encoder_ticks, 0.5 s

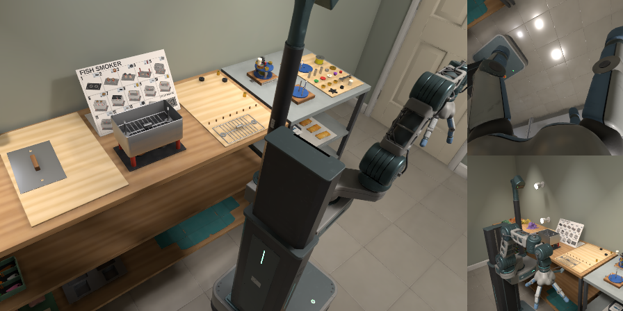R joints 53 -51 19 85 0 76 74, 563 -144 247, -1 0 -100, 24 -97 0, 160, tips 0 -93 157, 125 0 138, 0 93 158, -124 0 138. Torso joints 593. Base. Camera -816 -311 1063, 56 47 -68, 70 -70 9
2648,1465,2259,3020,2054,2917,2891,160,0,-93,157,125,0,138,0,93,158,-124,0,138,593,0,0,2048

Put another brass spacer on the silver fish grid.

2649,1462,2260,3019,2054,2916,2894,160,0,-94,157,125,0,138,0,93,158,-124,0,138,594,44,4,2185
